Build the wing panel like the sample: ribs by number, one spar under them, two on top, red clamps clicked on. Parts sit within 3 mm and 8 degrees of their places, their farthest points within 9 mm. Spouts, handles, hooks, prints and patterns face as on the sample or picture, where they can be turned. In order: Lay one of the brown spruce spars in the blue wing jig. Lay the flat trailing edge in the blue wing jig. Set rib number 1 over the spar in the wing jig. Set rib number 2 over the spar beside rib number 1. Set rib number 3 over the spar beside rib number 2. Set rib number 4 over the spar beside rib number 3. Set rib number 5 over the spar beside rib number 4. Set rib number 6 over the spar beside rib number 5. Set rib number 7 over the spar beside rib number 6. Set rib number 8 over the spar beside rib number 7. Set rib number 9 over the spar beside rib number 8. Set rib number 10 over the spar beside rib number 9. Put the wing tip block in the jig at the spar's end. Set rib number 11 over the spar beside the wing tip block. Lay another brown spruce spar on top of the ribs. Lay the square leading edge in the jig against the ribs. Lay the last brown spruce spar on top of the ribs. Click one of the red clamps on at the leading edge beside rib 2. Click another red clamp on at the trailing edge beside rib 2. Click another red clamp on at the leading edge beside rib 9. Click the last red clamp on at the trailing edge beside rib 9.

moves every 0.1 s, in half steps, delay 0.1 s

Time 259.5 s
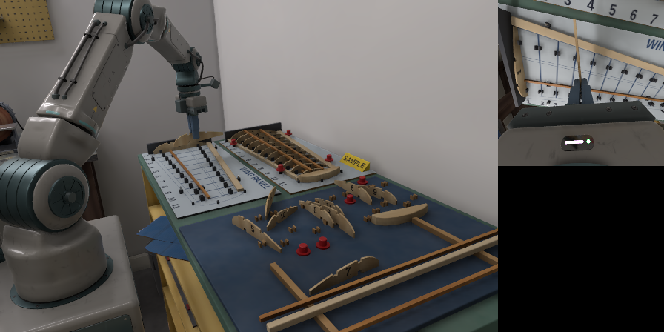C521 R449584538500600500558500418002e435497456

R431526583500528500500
R441542570502524500500
R463548547502516500500
R483540522
R495526505
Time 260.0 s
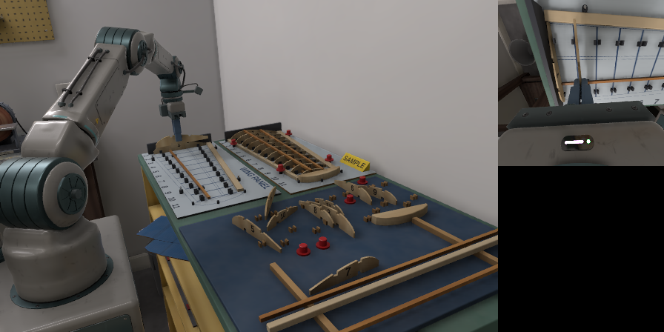C521 R433592557499600499539500408002e426514471

R502512498
R502506498
hold
hold
R500498500
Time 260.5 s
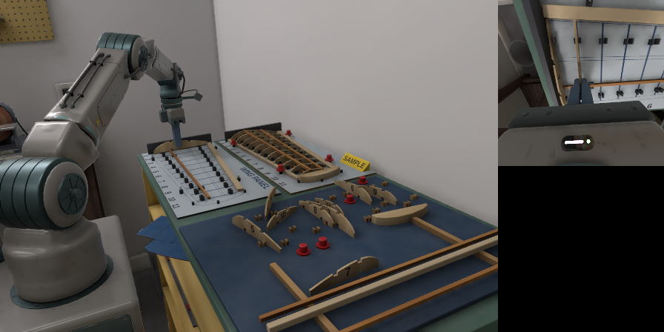C521 R432595558499600500538500408002e426516472

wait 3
R500508500500502500500
R500518500
R500522500
R500518500500500502500
R500516500
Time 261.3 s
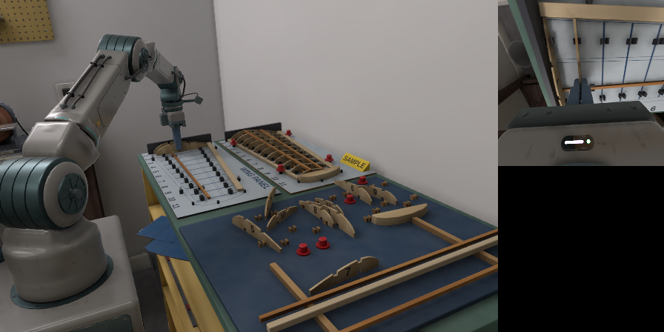C521 R432599558499600500537500407002e426517473

R500516500
R500508500
R500502500
R500500500
hold
hold
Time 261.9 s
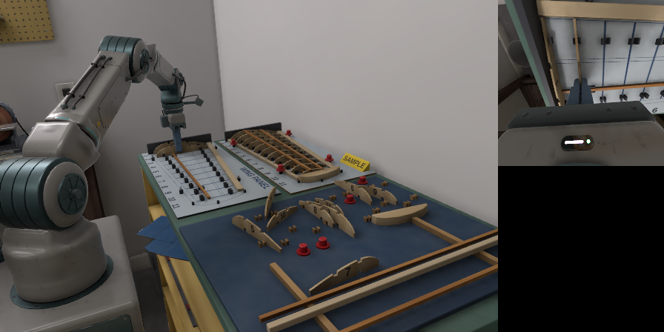C521 R432600558499600500537500407002e427517473

R500500500500500500511
hold
hold
hold
R500492498
R500480498
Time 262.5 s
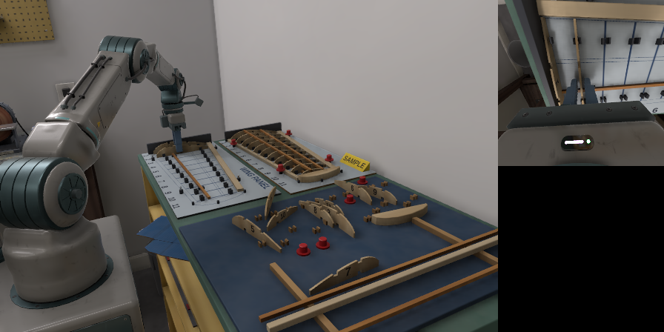C521 R432600558499600500537500407013e426517473

R505462493500498500500
R513442482500494500500
R528436460500488500500
R547448432500480500500e535430443
R562468414498474500500
